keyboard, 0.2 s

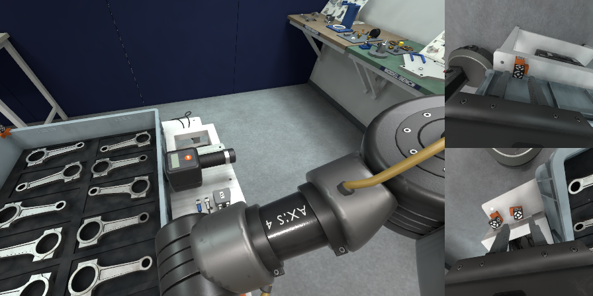R -25 517 34, 0 100 0, -100 0 -8, 40. L -731 551 -152, 20 98 6, -26 0 96, 40. Base. Camera 632, 1 75 67, 100 -1 0

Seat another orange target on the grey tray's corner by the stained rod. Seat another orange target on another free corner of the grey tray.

R> d2 f18 e3
